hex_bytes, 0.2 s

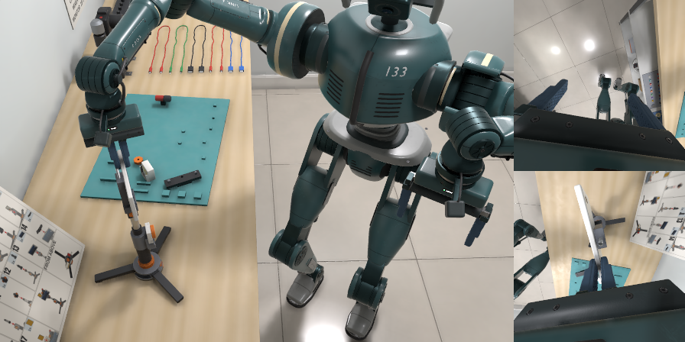R -279 697 714, 0 100 -1, -94 0 -34, 8. L 311 672 531, 0 100 0, -85 0 53, 110. Base. Camera 1025, 0 71 70, 100 0 0

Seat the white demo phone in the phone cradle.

82A80A800800800800FFF800800800800800800000800800800
